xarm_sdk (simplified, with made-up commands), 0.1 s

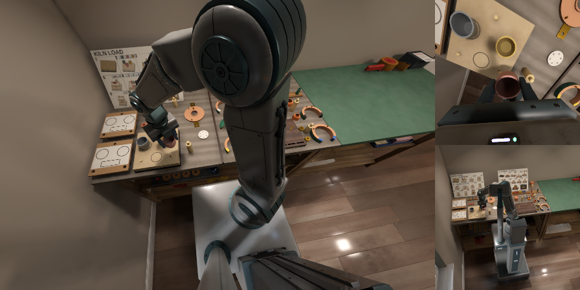R 349 283 979, 0 -1 -100, 51 -86 1, 51. Base. Camera -9 139 1493, 51 -9 -86, -17 -99 0
arm.set_servo_cartesian([349.1, 282.8, 979.4, 179.6, 0.5, 30.9])
arm.set_gripper_position(394)
base.move(0.0, 0.0, 0.0)

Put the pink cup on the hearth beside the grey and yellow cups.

arm.set_servo_cartesian([341.2, 342.4, 962.8, 179.8, 0.2, 30.9])
arm.set_gripper_position(356)
